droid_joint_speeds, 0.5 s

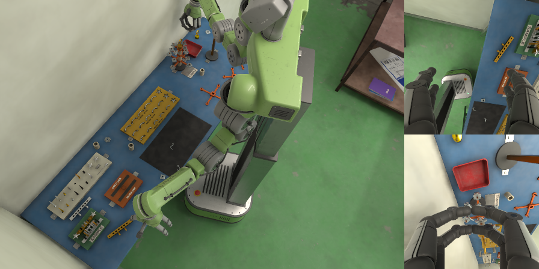R joints 55 9 61 30 143 136 -76, 400 -547 192, 12 25 -96, -89 45 1, 0, tips 18 -7 130, 18 7 131, -18 6 129, -18 -5 130. L joints 57 -21 77 55 123 144 -125, 298 531 213, 0 0 -100, 98 -18 0, 126, tips 18 74 147, 18 -74 147, -18 -74 147, -18 74 147. Torso joints 827. Base. Camera 149 791 1505, 2 -47 -88, -97 -21 9

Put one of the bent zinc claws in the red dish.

[0.01, 0.16, -0.41, -0.02, 0.16, -0.43, -0.05, 1.00, 0.000, 0.000, 0.000, 0.000, 0.000, 0.000, 0.000, 0.000, 0.000, 0.000, 0.000, 0.000, 0.00, 0.00, 0.01, 0.00, 0.00, 0.00, 0.00, 0.00, 0.000, 0.000, 0.000, 0.000, 0.000, 0.000, 0.000, 0.000, 0.000, 0.000, 0.000, 0.000, -0.001, 0.000, 0.000, 0.000]
